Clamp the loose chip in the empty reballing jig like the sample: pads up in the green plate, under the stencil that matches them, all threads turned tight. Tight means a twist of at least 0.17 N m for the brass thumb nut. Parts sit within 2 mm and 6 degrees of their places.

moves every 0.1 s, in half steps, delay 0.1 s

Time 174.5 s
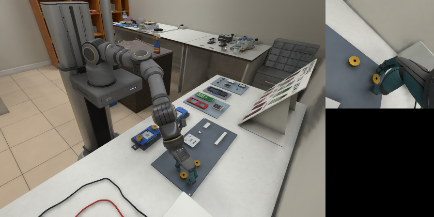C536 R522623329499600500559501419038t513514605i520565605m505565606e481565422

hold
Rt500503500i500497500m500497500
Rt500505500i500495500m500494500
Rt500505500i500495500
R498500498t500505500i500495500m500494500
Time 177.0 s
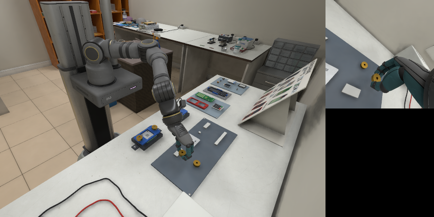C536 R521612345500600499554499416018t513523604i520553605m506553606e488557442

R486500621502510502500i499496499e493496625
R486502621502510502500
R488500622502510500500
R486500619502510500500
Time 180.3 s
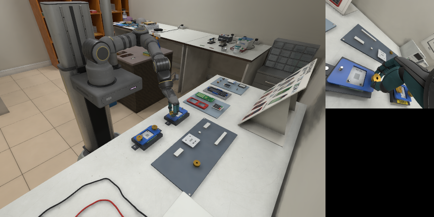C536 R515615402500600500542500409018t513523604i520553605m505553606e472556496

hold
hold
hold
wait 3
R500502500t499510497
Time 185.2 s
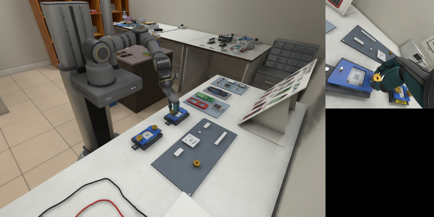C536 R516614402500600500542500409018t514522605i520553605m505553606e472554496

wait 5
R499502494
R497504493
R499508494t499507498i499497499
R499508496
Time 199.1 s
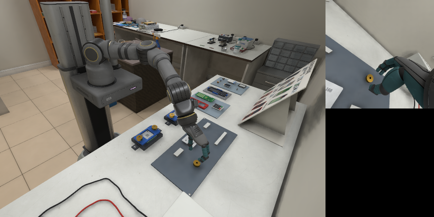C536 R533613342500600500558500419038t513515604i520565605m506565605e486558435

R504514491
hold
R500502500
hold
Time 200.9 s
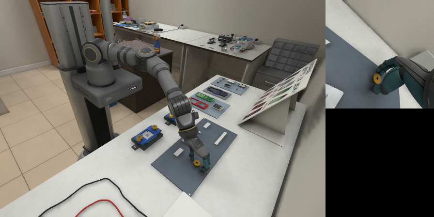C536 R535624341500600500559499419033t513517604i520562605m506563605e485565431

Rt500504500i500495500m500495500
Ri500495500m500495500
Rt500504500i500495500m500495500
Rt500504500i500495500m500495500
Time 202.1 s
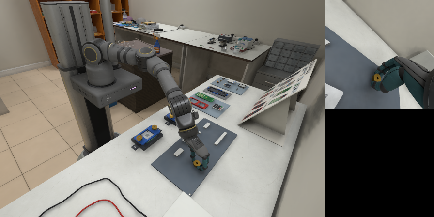C536 R535624341500600500559499419018t513523604i520553605m506554605e485565431

R500456502t500507499
R498446522500504500500i500497499
R495444548500506500500t500508498
R493460582500508500500e519472597
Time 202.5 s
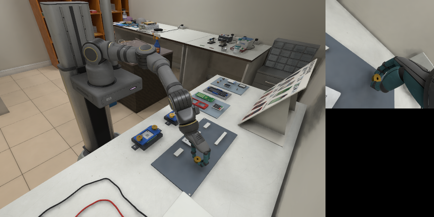C536 R535616343500600499558499418018t513523605i520553605m506554605e486559436

R491480606500508500500t500509498i499496499m499496498e517484617
R490494620502508500500m499495498
R489498626502510500500t501509498
R489498626502510502500
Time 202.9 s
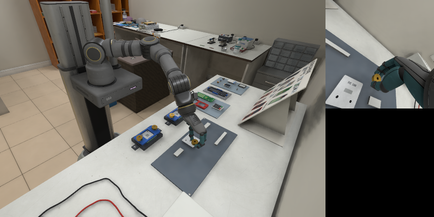C536 R534613358501600499554499416018t513523604i520553605m505554605e488557451

R489500626500510502500e475496624
R489500626500510502500e466502620
R489500626500510500500e459508612
R489498624502510500500e452512607
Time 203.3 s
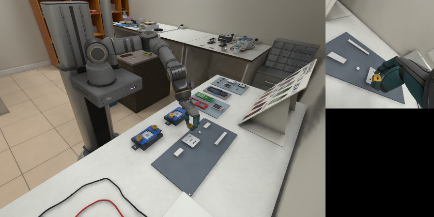C536 R532613381501600499549499413018t513523604i520553605m505554605e485555473

R488500620502510502500
R490500610502510502500
R492500598
R493500580500506500500
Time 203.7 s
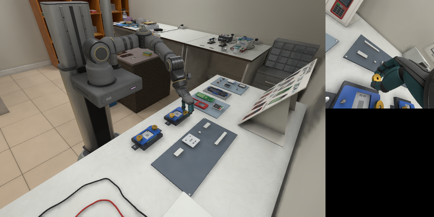C536 R531612404501600499543499410018t513523604i520553605m505554605e474558494

R494502566
R495506548
R496508532t499509498
R497508516
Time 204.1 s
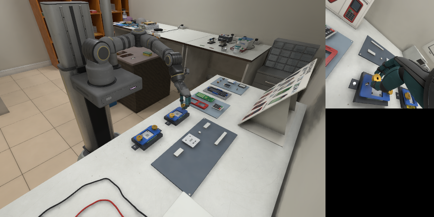C536 R530613416501600499542499409018t513523604i520553605m505554605e468559501

hold
hold
hold
hold
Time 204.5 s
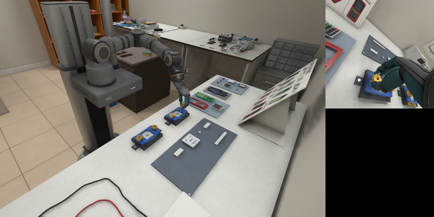C536 R530614417501600499542499409018t512523604i520552605m505554605e467559501

R500500498
R502502500
R502504500
R502506498
R500506498
R500508498e502512498
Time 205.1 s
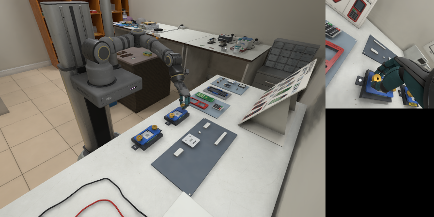C536 R530615417501600499542499409018t512523604i520552605m505554605e468560501

R500508498
R500510498
R500508498
R500508498
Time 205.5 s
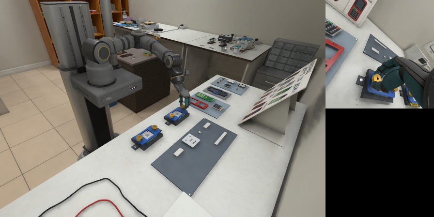C536 R530617417501600499542499409018t512523604i520552605m505554605e468561501

R498506500
R498506500
R498506498
R500506498
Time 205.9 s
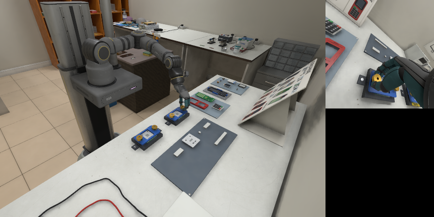C536 R530618417501600499542499409018t512523605i520552605m505554605e468562501

R500508498
R500498498
R498498498
hold
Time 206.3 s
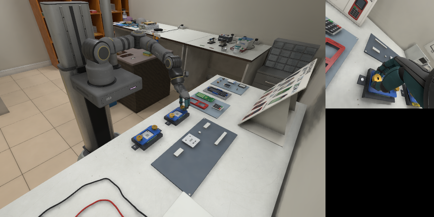C536 R530618417501600499542499409017t512523605i520552605m505554605e468561501

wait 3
R501500496502500502500t501506499i500498500m500497499
R501500494t500501500i500499500m500499500
R501500492t500499500i500501500m500501500
R502500488t500499500i500502500m500502500
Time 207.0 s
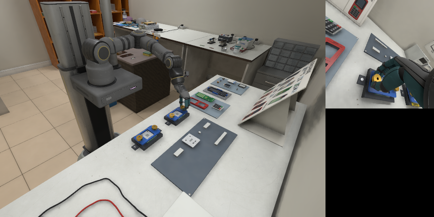C536 R530618417500600500542500409019t512522605i520552605m505554605e468561501

R503500482t500499500i500503500m500503500
R506500479t500499500i500503500m500503500
R515502483t499497499i500509500m500507500
R523502488t499498499i500509500m500508500
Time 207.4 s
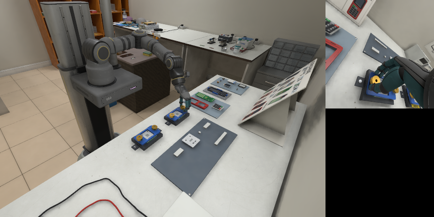C536 R531617415500600500542500409029t513515605i520555605m505556605e470561499

R525502486
R522500482t501505499
R513500474t502508499m501501500
R503500470t501511499
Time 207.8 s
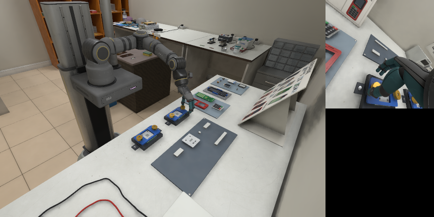C536 R535618413499600500542501409046t513505604i520564605m505564605e473561496

R491498470t499513499
R480498474t495513499e505498493
R471498482500500500500t493511499e497498504
R465500490t491508500
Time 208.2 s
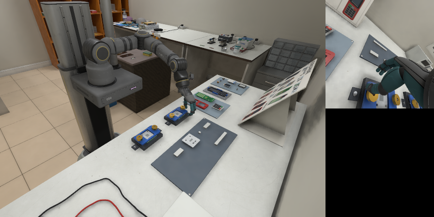C536 R535618410500600500541500409039t522513604i520564605m506564605e474561494

R468500506t489500500
R476502518t491495501
R487502524t492492501
R499502526t496490502
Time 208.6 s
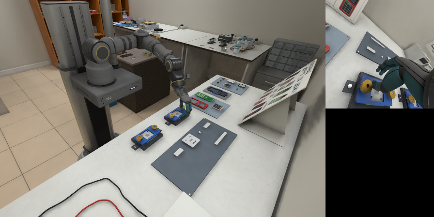C536 R529618410500600500541500409027t511525602i520564605m506564605e472560496

R510500522t499490501
R517500515t502493501
R523498508t505494501
R527498499t506498501
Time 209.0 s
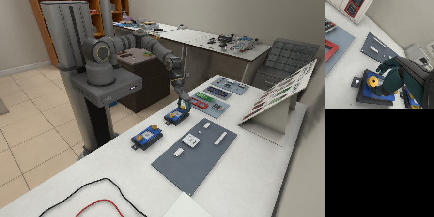C536 R531618414500600500541500409040t506512604i520564605m506564605e471561498

R524498490t507501500
R522500482t508504500
R511500474t507507500e515506483
R503500470t504510500
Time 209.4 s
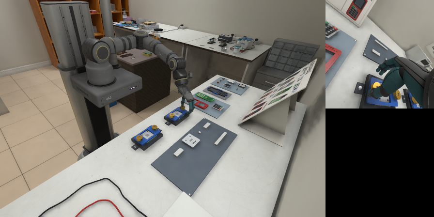C536 R535618413500600500542501409046t513505605i520564605m506564605e473561496

R491498470t501511500
R480498474t497512499
R471500482t495510499
R465500492t493506499
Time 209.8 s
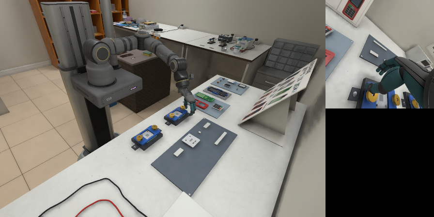C536 R534618409500600500541500409035t523516604i520564605m506564605e474560494

R468502506t491500500
R474502518t489494501
R487502526t489491502
R497502528t492487502
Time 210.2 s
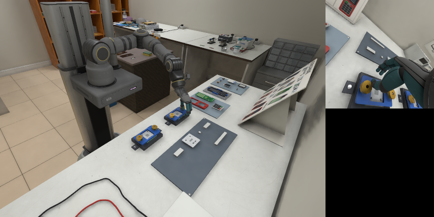C536 R530617409500600500541500409025t515526602i520564605m506564605e472559496

R510502524t497486502e490512512
R517502517t501488501
R525500509t504492501
R525500498t506496500
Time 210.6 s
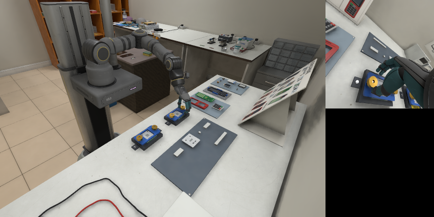C536 R530618414500600500541500409040t505512604i520564605m506564605e470561498

R522500490t507500500
R518500481t506503500
R511500476t505506500
R503500472t503509500
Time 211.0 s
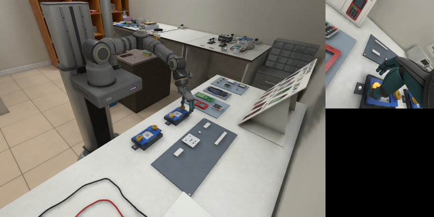C536 R534618413500600500541501409048t512504604i520564605m506564605e472561496

R491500472t500512500
R480500474t497513500
R471500480t495513500
R465500490t490511500e492500511
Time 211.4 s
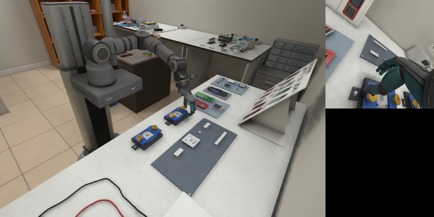C536 R534618410500600501541501409041t524511604i520564605m506564605e474560494

R465500502
R473502515t486498500
R485504526t488493500
R497504526t492489501
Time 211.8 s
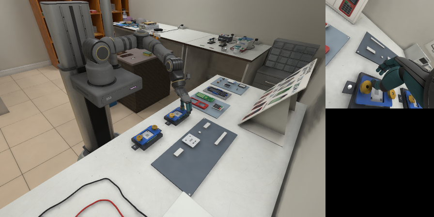C536 R529618410500600500541500409025t512527603i520564605m506564605e472560497

R508502524t497487501
R517500519t501488501
R524500511t504491501
R526500501t506495501
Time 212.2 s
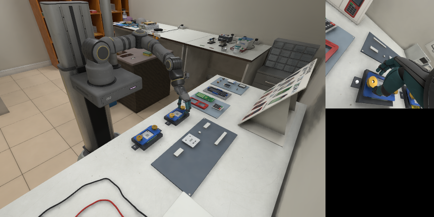C536 R530618414500600500541500409038t504514603i520564605m506564605e470560498

R524500490t509498501
R520500481t509502501
R511498474t508506501
R503498470t506510501
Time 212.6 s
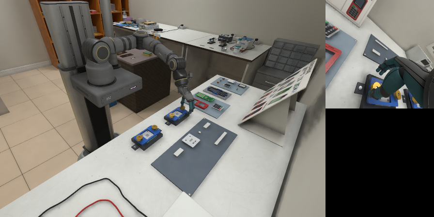C536 R534618414499600500541501409048t510504604i520564605m506564605e472561496

R491500470t503512500
R480500474t499513500e503498496
R471500482t496511499e498498502
R465500492t493508499e490500512
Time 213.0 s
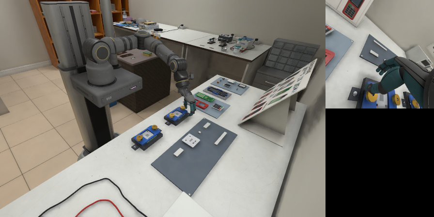C536 R535618410500600501541501409041t523511605i520564605m506564605e474560494

R467500504t490502500e485494517
R475502516t489496501e482498521
R485504526t488491501
R497504528t489487502
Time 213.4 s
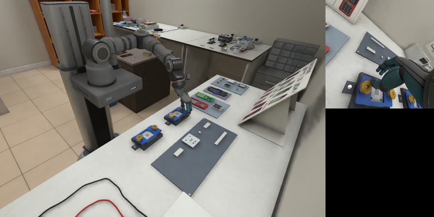C536 R530618409500600500541500409024t517527602i520564605m506564605e472560496

R507504526t493484502
R517502519t499484502
R523500510t503488501
R526500501t506493501
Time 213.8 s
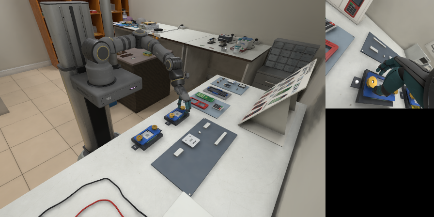C536 R530618414500600500541500409038t503514604i520564605m506564605e470560498

R524500490t506497500
R520500481t507502500
R511500476t505505500
R501498472t504508500
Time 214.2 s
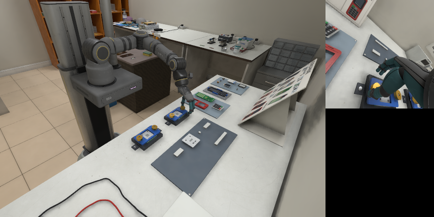C536 R535618413500600500541501409048t511503604i520564605m506564605e472561496

R491498472t501511500
R480500474t498513500
R471500482t495514500e498496502
R465500490t493513500e492500509
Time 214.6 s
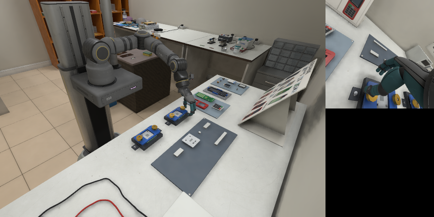C536 R535618410500600501541501409045t522507604i520564605m506564605e474560494

R469500492t488511500
hold
Rt483497501
Rt484494500
